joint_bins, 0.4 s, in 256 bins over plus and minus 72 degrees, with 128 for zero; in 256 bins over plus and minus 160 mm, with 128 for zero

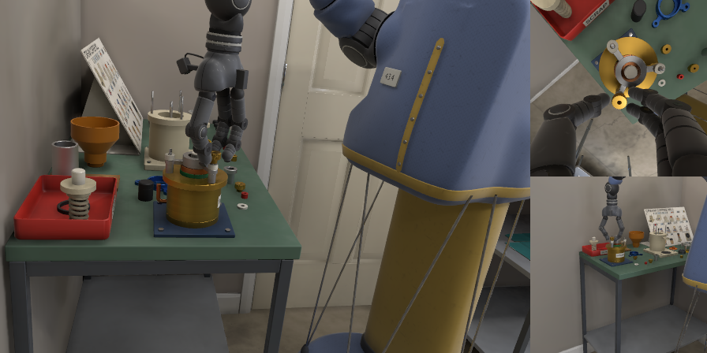R joints 128 13 -122 113 -56 26 -25, 657 32 160, 0 -1 -100, -85 -52 1, 28, tips 0 -26 176, 15 25 178, -15 24 178. Torso joints 625. Camera 1015 742 400, -53 -78 -33, -85 52 13

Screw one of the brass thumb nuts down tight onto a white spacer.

134 124 120 129 138 131 55 47 128 128 128 128 128 128 128 128 128 129
